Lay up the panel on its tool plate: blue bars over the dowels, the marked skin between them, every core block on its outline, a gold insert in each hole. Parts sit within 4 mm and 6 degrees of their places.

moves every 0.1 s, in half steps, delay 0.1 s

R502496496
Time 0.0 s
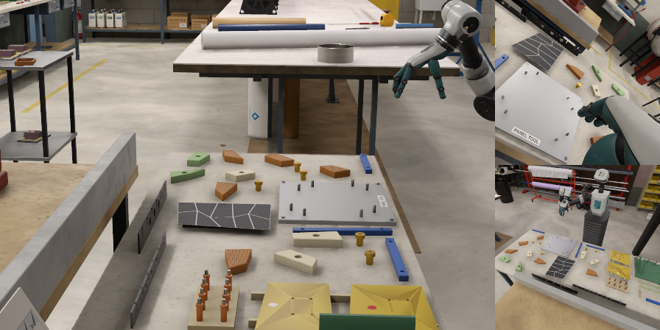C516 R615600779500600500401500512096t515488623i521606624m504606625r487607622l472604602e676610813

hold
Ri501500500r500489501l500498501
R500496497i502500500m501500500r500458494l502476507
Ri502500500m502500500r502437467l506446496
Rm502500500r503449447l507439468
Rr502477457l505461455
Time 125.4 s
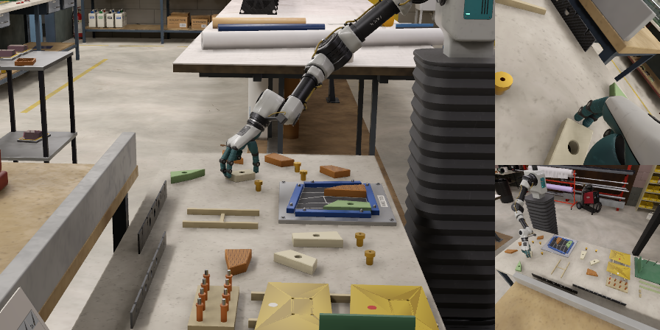C516 R496670834500600500414500449082t515498624i524596626m506595625r490540566l479539559e570588899

R503496500t500505500i500496500m500495500
Rt500499500i500496500m500499500
Rt500499500i500496500
Ri500496500
Ri500496500
Ri500496500
Rt500502500i500501500
Rr500500499
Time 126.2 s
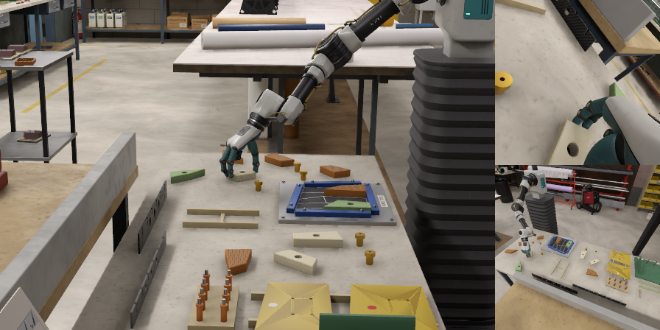C516 R496670834500600500414500449075t515499624i524587626m506592625r490540566l479539559e570588899

Rt500503500m500499500l500500499
hold
Ri500499500
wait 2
R504478499m500498500
R510458498
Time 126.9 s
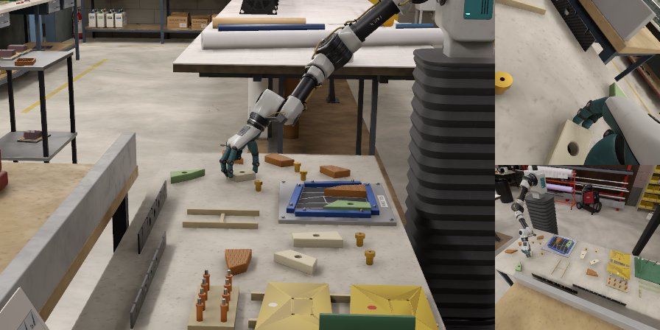C516 R496670834500600500414500449074t515501624i524589626m506591625r490540565l479539558e569588900

R534440486500504500500
R565438474500508500500m500499500
R588452462500512500500
R601470456500514500500
R606484453502516499500
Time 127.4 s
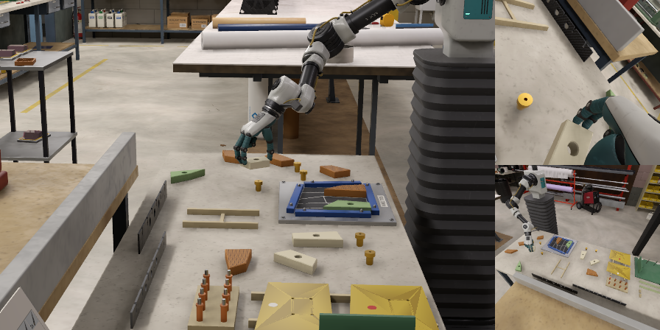C516 R511658827499600500410499456074t515501624i524589626m506591625r490540565l479539558e565581908

R609492450502516499500r500500499
R608496451500516500500
R610498452500516500500
R609498453500514500500
R607498454502514499500i500499500m500498500
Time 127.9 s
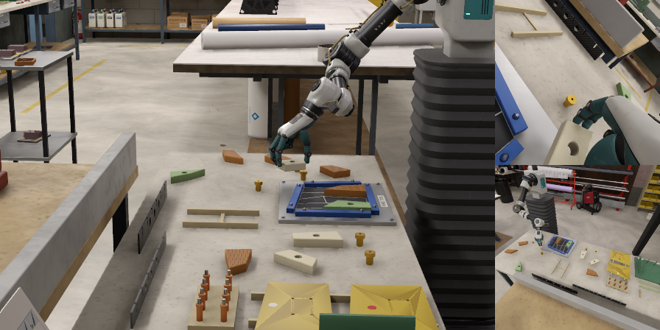C516 R538657815499600500405499469074t515501624i524588626m506591625r490540564l479539558e581599902

R608498451502514499500
R608498451500516500500t500502500
R609498453500516500500
R607498454500516500500
R593498459500512500500
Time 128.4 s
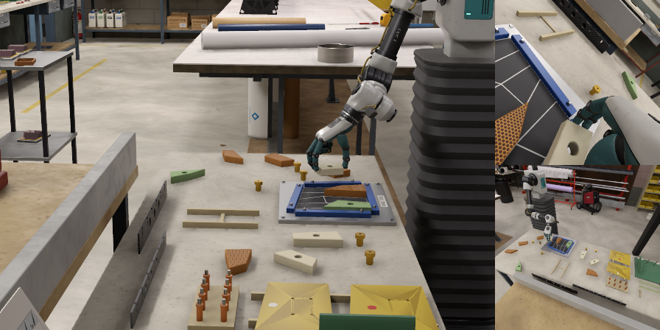C516 R564657803500600500402500482073t515501624i524588626m506591625r490540564l479539558e608613887

R575498467500510500500
R545498481
hold
hold
R500498503499500498500
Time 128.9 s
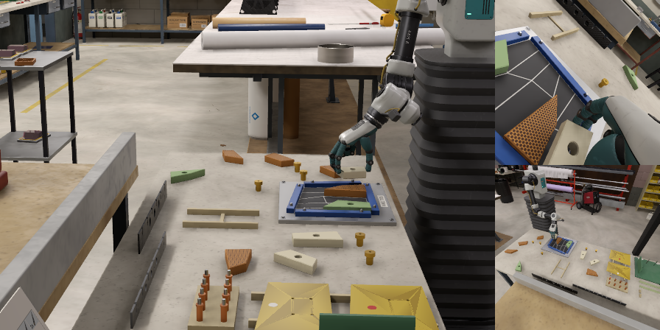C516 R574657799500600500401500486073t515501624i524588626m506590625r490540564l479539558e618615881

hold
hold
R498508501494500499500
R495518503488500496500
R493526505488500496500
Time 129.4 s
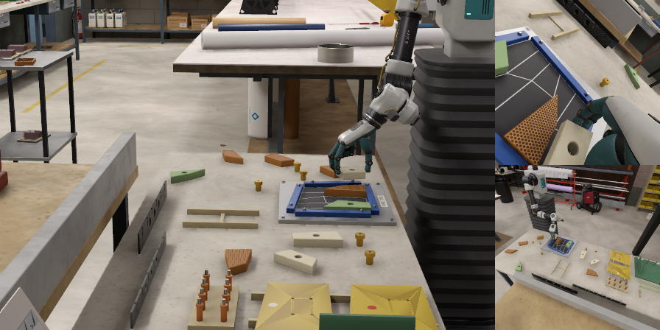C516 R574659799501600498401500486073t515502624i524588626m506590625r490540564l479539558e617615882

R497524502
R498522501
R503520500m500499500
R503512500t500501500m500499500
R503504500t500499500i500501500m500501500
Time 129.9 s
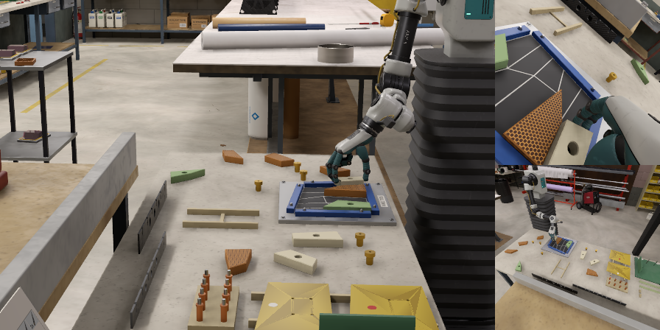C516 R573665799502600493401501486073t515502624i524588626m506590625r490540564l479539558e617615885

Rt500496500i500504500m500504500
Rt500494500i500506500m500506500
Rt500494500i500508500m500506500r500500501l500500501
Rt500497500i500506500
Rr500500502
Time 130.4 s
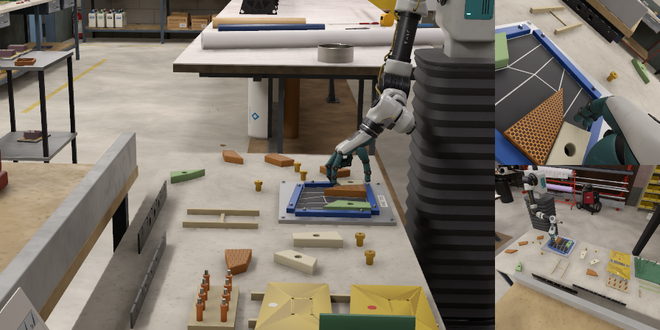C516 R573665799502600493401501486086t515495624i524596626m506597625r490540565l479539559e617615885

Rt500501500
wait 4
R500498500
hold
R500498500
hold
hold
R500478507500498500500
R498462518501494502500
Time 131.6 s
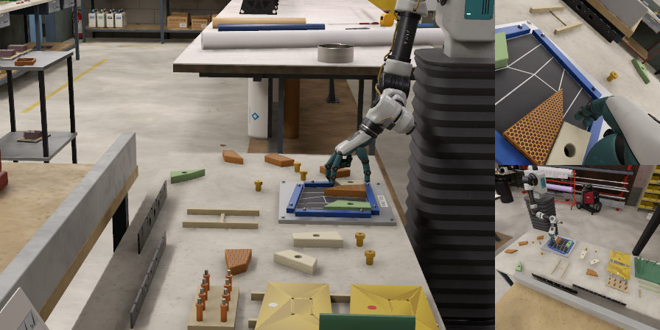C516 R573666799502600493401501486087t515496624i524598626m506598625r490540566l479539559e616615885

R496464549504484502500
R492482579507474503500t500507500i500495500m500494500
R490494597510468503500t500513500i500489500m500488500
R490496600510466503500t500508500i500489500
R490498600510468503500t500506500i500497500m500495500
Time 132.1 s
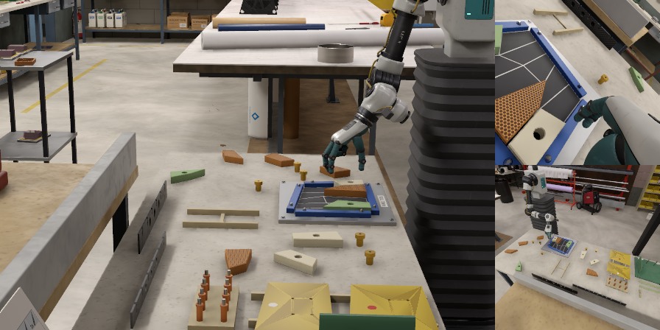C516 R571660813501600497404500471075t515502624i524592626m506592625r490540566l479539559e609614901

R490498600510468503500t500501500
R488498598509468506500t500503500i500501500r500500499
R489498593507468507500i500497500m500499500r499500500
R493500581506472505500i500501500
R495500562507478503500i500497500
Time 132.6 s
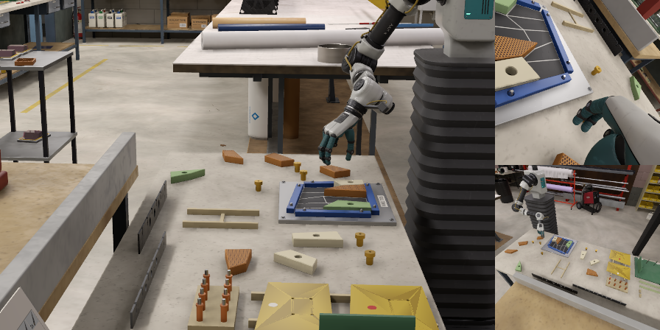C516 R568660838496600505416499446064t515508624i524588626m506586625r490540566l479539559e593599929

R499500533
R501500512r501500500
R502498499500500500500
hold
hold
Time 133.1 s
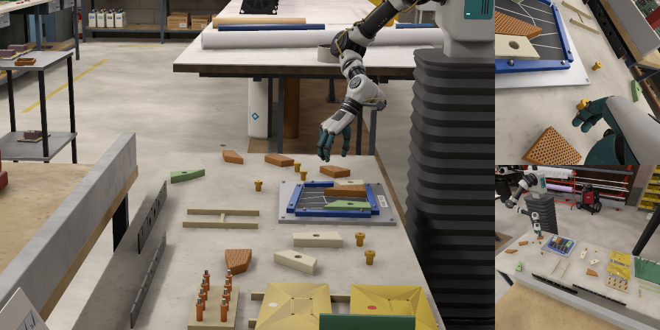C516 R567661847495600507422500438062t515509624i524585626m506586625r490540566l478539559e586589936

R503520498
R503542498
R505550497
R503540498
R503524498
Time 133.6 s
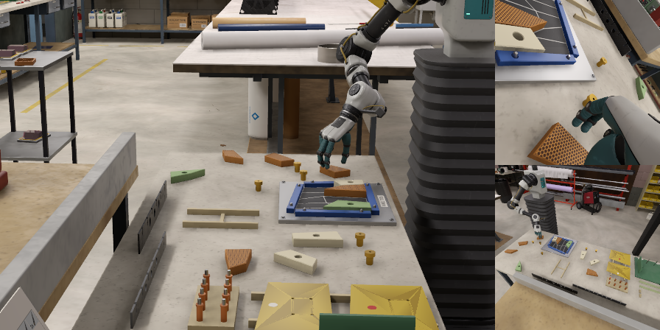C516 R567668847495600507422500438062t515509624i524585626m506586625r490540566l479539559e594596935

hold
hold
Rt500506500i500496500m500495500
hold
R500498497i500496500m500495500
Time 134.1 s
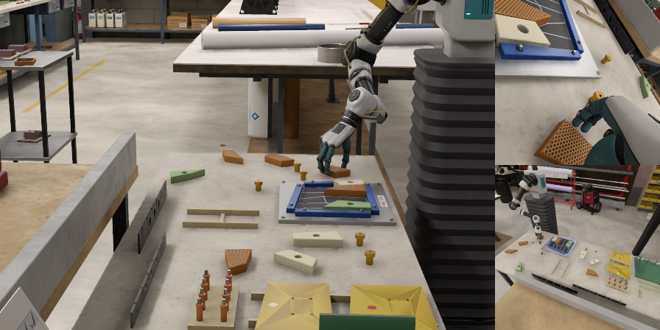C516 R567671847495600507422500438057t515511624i524583626m506583626r490540566l479539559e595596935

Rt500504500i500496500m500495500
Rt500504500i500495500m500495500
R502498499i500495500m500495500
Rt500504500i500494500m500495500
Rt500499500i500499500m500495500
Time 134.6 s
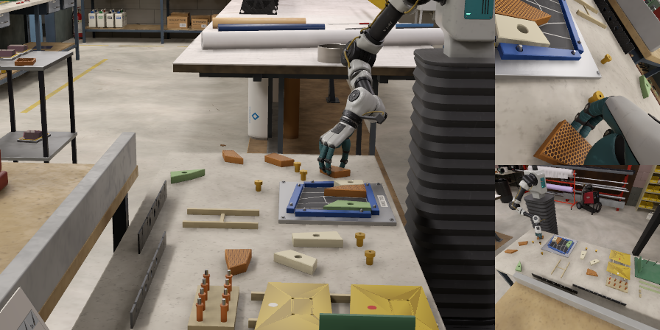C516 R567671847495600507422500438045t515516624i524577626m506576626r490540566l479539559e595596935

Ri500498500m500499500
Rt500501500
Rr500500499l500500499
Rt500503500
Rt500502500
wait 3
Rr500500499
R502498496
hold
hold
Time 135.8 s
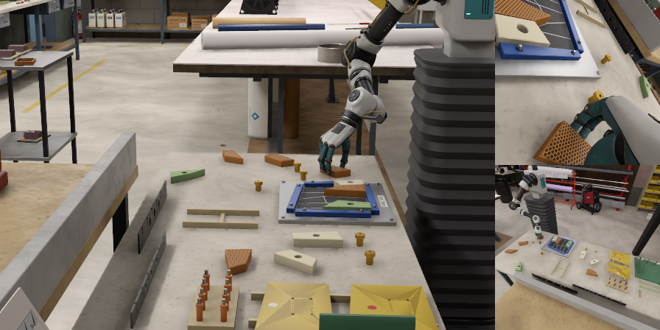C516 R567671847495600507422500438045t515515624i524576626m506574626r491540564l478539558e595596935

hold
R502478496500498500500
R500458490500496500500
R491442462500484500500
R482442429500470500500
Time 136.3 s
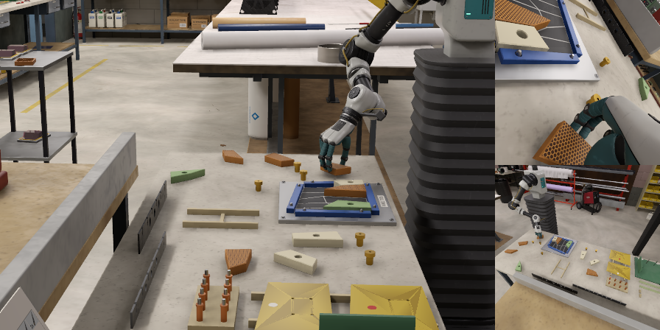C516 R567666845495600507423500436045t515515624i524576626m506574626r491540564l478539558e589593934

R474454401500458500500
R472472390500452500500
R470486384500450500500
R470492384500448500500
R470494384498448501500
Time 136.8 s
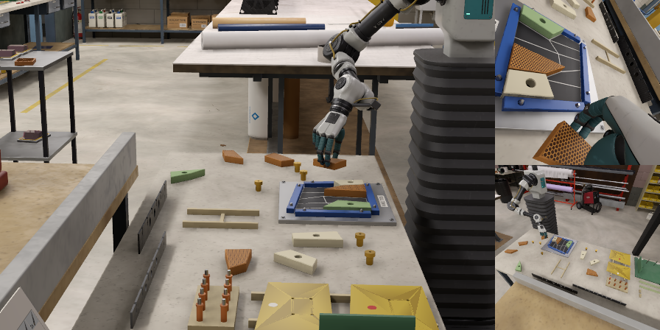C516 R560658820493600505452501412045t515515624i524576626m506574626r491540564l478539558e578593916

R470496387498448501500
R470498384498448501500
R470498384500448500500
R471498389500450500500
R471496393498452501500
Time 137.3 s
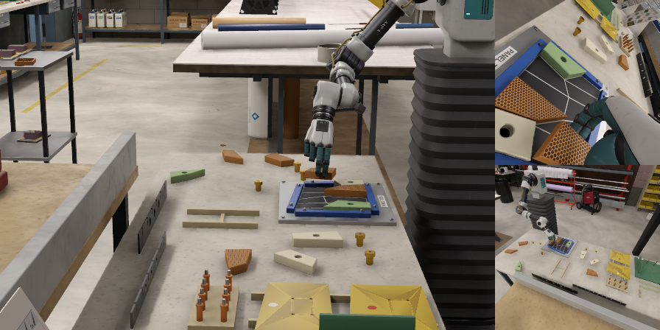C516 R552658795492600501491501400045t515515624i524576626m506574626r491540564l478539558e580598894

R477494404498456501500
R481494418498462501500
R489494449500476503500
R498494480500488503500
hold
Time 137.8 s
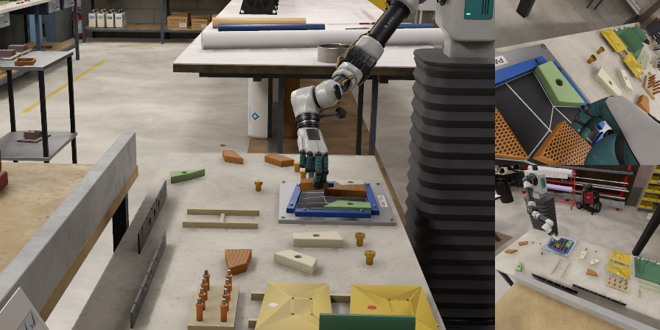C516 R546658772492600498525500403045t515515624i524576626m506574626r491540564l478539558e585593861

hold
hold
hold
hold
R502496503
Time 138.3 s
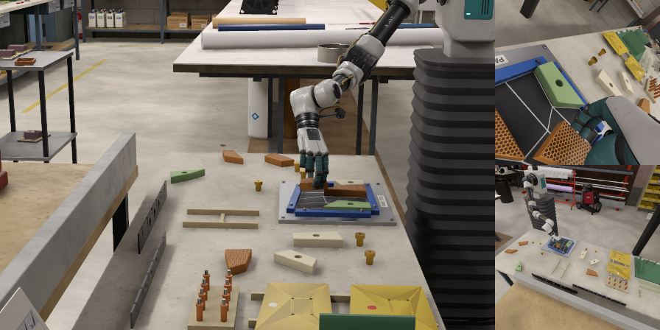C516 R546658772491600498526500403045t515515624i524576626m506574626r491540564l478539558e585593861

hold
hold
R502494503
hold
hold
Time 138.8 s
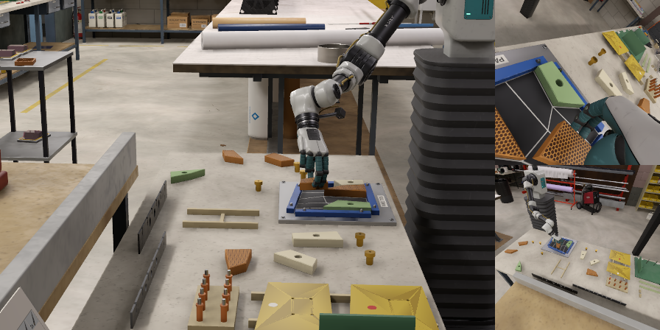C516 R546658772491600498526500403045t515515624i524576626m506574626r491540564l478539558e584593861

R498512501500504500500
R497526500499506498500
R500532500499506498500
R503524500
R502522503
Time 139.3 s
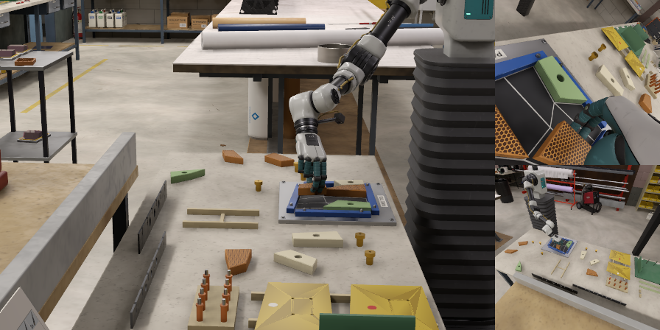C516 R545662772492600498523500403045t515515624i524576626m506574626r491540564l478539558e586592859

R501518502
R501510502t500501500i500499500
Rt500499500i500501500m500501500
Rt500496500i500504500m500504500
Rt500494500i500506500m500506500
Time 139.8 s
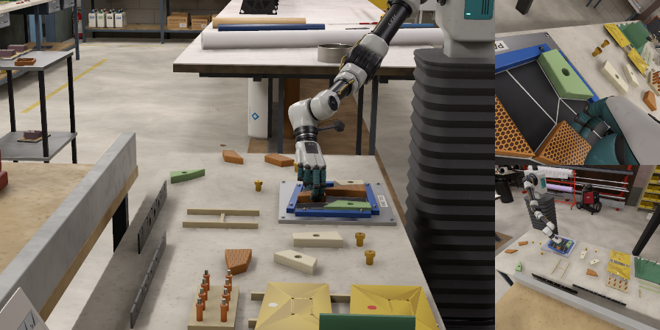C516 R545667772492600498522500403045t515515624i524576626m506574626r491540564l478539558e587591855

Ri500507500m500508500r500500501l500500501
Rt500498500i500504500m500505500
hold
Rt500501500r500500501
hold
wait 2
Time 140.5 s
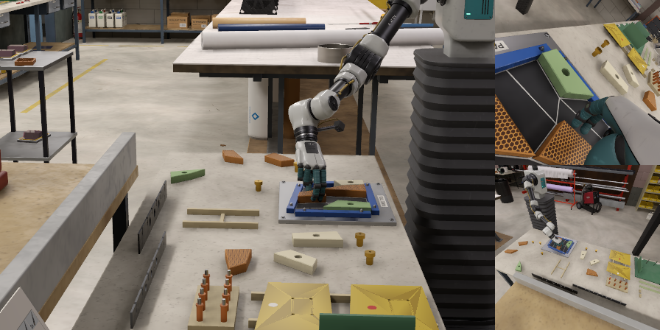C516 R545667772492600498522500403057t515511624i524583626m506583626r491540566l478539559e587591855

hold
R505494504
hold
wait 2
R500472510500496500500
R496452522500490500500
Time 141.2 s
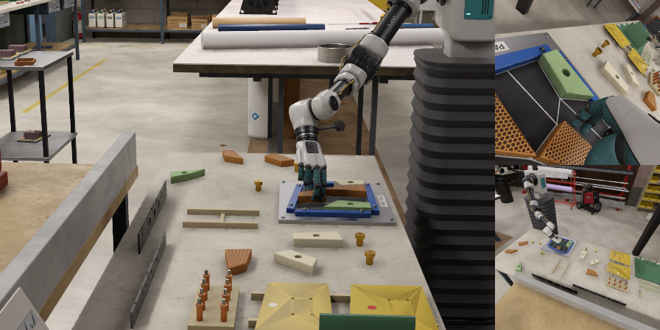C516 R545667772492600498522500403057t515511624i524583626m506583626r491540566l478539559e586592857

R489456557500472497500
R486478591503454493500t500498500i500501500m500502500
R479490610504442492500
R479494610504440492500
R479496610504442492500
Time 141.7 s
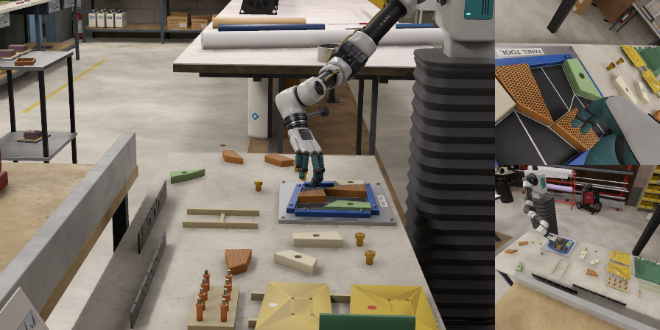C516 R541660790496600498553501415060t515509624i524584626m506584626r491540566l478539559e574588871

R480496611506442491500
R482494613507440493500
R483494612507440493500
R483494612508440494500
R483494612509440496500
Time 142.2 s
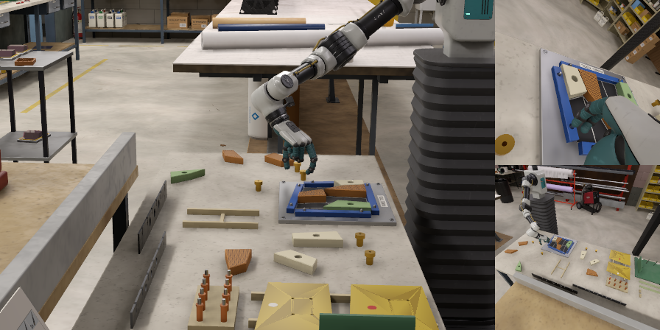C516 R537661814501600502585500447060t515509624i524584626m506584626r491540566l478539559e569583872

R484494614509440496500
R487496614510440498500
R487494614510440498500
R487494614510440500500
R486494615510440500500
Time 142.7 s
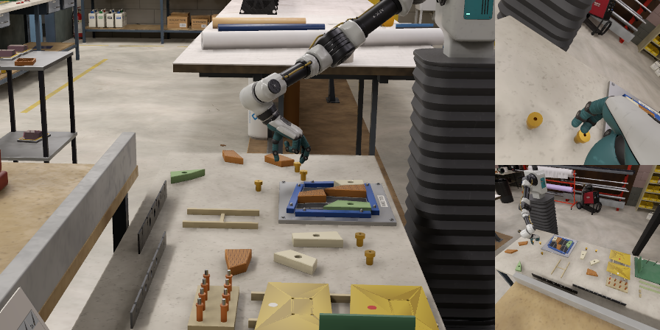C516 R531661844500599511600500500060t515509624i524584626m506584626r491540566l478539559e567581876

R487496614510442503500
R486494612510442503500
R485494608510444503500
R488494594507450503500
R491496577507460503500
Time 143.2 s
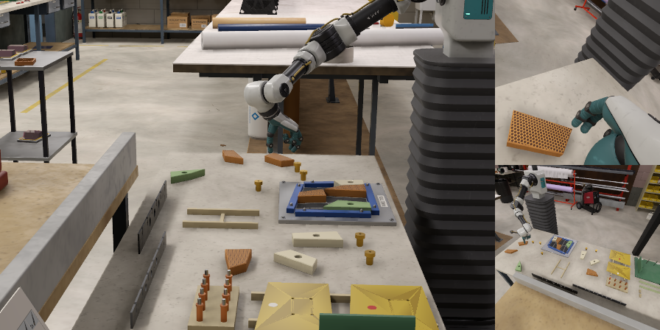C516 R526661869492598516590500544060t515509624i524584626m506584626r491540566l478539559e563579895

R497496544504476502500
hold
hold
hold
hold
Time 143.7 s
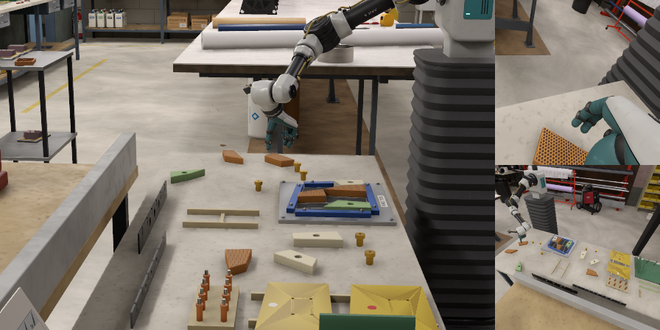C516 R525661880487598516579500561060t515509624i524584626m506584626r491540566l478539559e561574903

hold
hold
R503496498
hold
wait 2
R504516499
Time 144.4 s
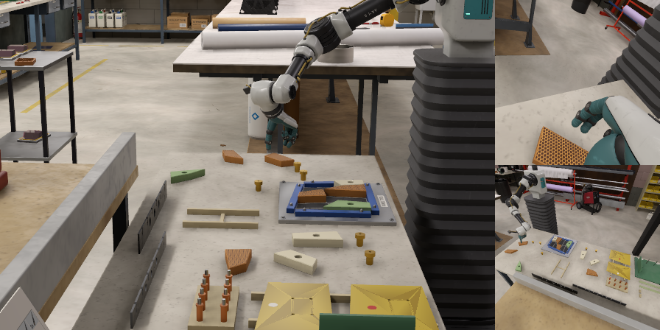C516 R525661879487598517580500561060t515509624i524584626m506584626r491540566l478539559e561575903

R504538499500502500500
R506548498
R506538498
R506520498
R504506499
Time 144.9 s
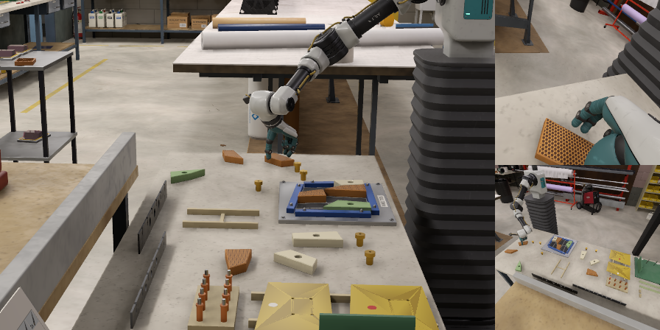C516 R525670879488598517580499560060t515509624i524584626m506584626r491540566l478539559e568586896

hold
Rt500505500i500497500m500495500
hold
Rt500505500m500495500
Rt500504500i500496500m500494500
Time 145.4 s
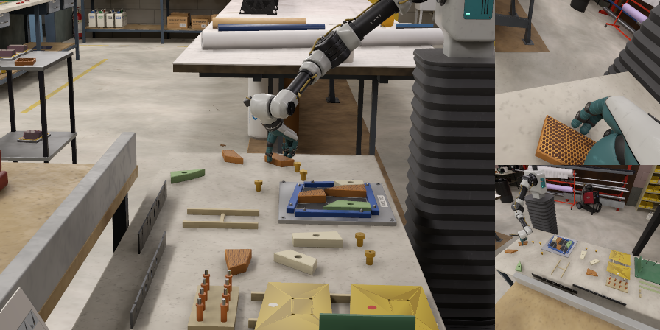C516 R525671879488598517580500560053t515513624i524582626m506580626r491540566l478539559e568586896

Rt500504500i500495500m500494500
Rt500504500i500494500m500494500
R503496500t500499500i500493500m500499500
Ri500493499
Rt500502500i499498499m500498499l501500500
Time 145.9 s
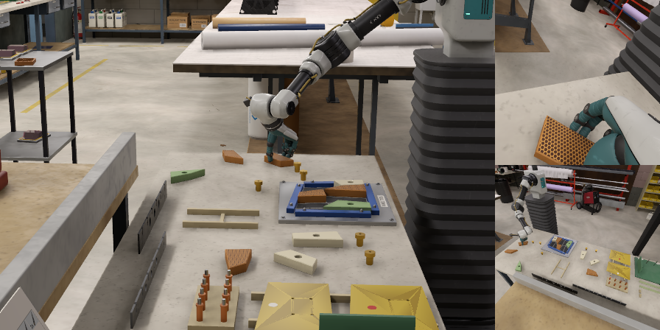C516 R525671879488598517580500560046t515514625i524575626m506575626r491540566l478539559e568586895

Rr500500499
Rl501500499
hold
hold
R504476499
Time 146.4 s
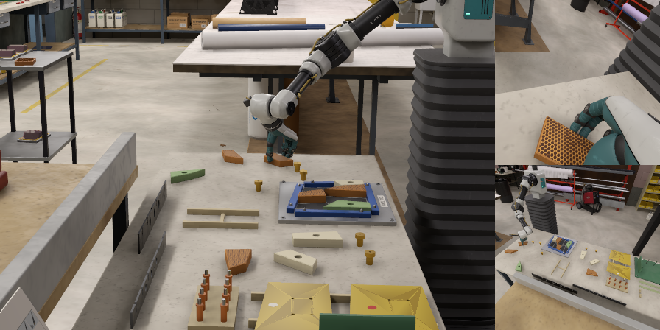C516 R525671879488598517580500560045t515514625i523575625m506574625r491540565l479539558e568586895

R505454494500506500500
R511438470500522500500
R521438443500542500500
R526452423500556500500
R529470416500564500500
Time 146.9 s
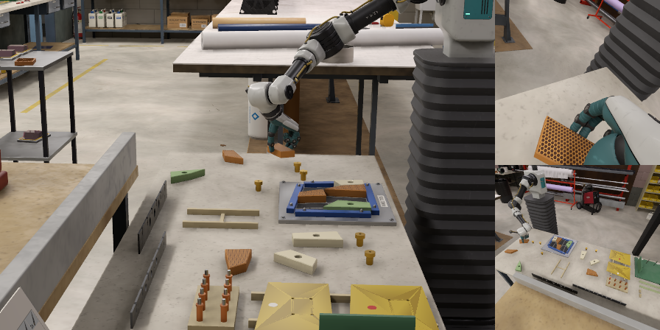C516 R527660872491598519590500544045t515514625i523575625m506574625r491540565l479539558e563579898

R531486412499566498500
R531492412500566500500
R532496414500566500500
R532496417500564500500
R531494415498566501500
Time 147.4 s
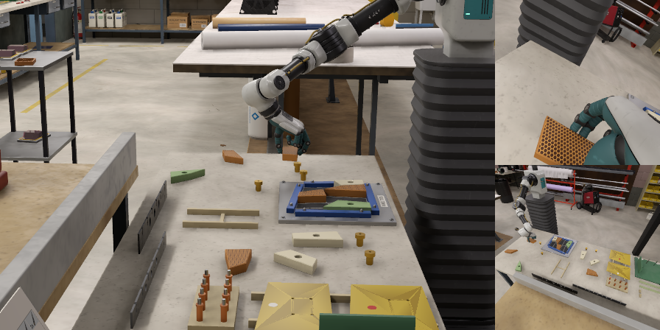C516 R534658850503598521599500488045t515514625i523575625m506574625r491540565l479539558e564580886

R530496418498564501500
R530496418498566501500
R531496415500566500500
R529496416500566500500
R531496415498566501500
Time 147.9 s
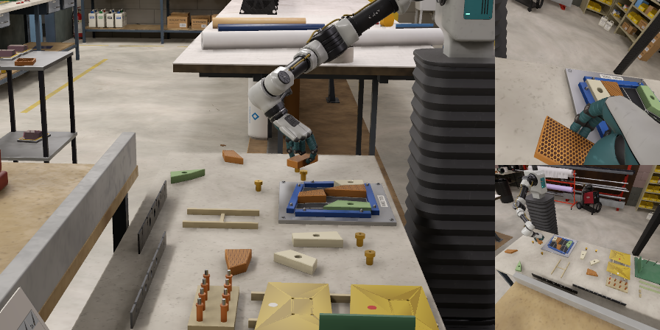C516 R542658826514598516574500433045t515514625i523575625m506574625r491540565l479539558e564580887

R530496418498566501500
R531496419498566501500
R531498419501566502500
R530498418500564503500
R529498426498556501500
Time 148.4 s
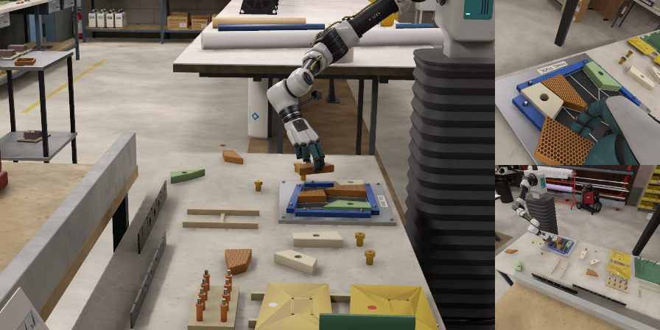C516 R549658805520598506527501404045t515514625i523575625m506574625r491540565l479539558e567584891

R524496440498546501500
R515496465498528501500
R507496485
hold
hold
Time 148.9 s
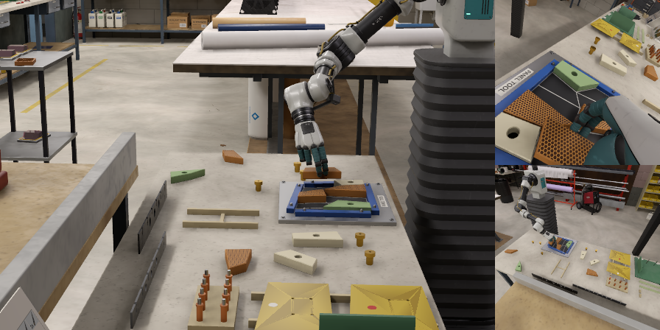C516 R552658796521598501505500400045t515514625i523575625m506574625r491540565l479539558e571589890

hold
hold
hold
R502498503
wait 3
R500512497503498500500
